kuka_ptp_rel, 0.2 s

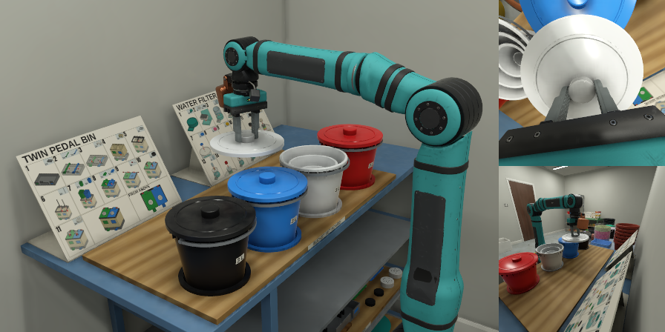R joints 7 -5 93 1 92 16, 600 -61 255, 0 1 -100, 38 92 1, 42. Camera -248 1043 722, 56 -74 -37, -80 -59 -4

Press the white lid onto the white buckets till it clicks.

PTP_REL {A1 5.02, A2 -2.61, A3 3.52, A4 0.00, A5 -0.88, A6 -5.02}
GRIP(27.9)
